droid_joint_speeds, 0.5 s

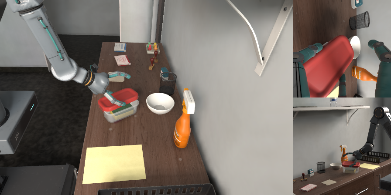R joints -3 27 137 -15 -42 67, 576 96 114, 73 30 -62, 67 -52 53, 116, tips 0 -59 146, 64 37 147, -56 33 146. Torso joints 460. Camera 597 -636 657, 10 78 -61, 99 -9 6

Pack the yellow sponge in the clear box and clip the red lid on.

[0.02, 0.06, -0.05, -0.01, -0.01, 0.01, 0.29, 0.000, 0.000, 0.000, 0.000, 0.000, 0.000, 0.000, 0.000, 0.000, 0.000]
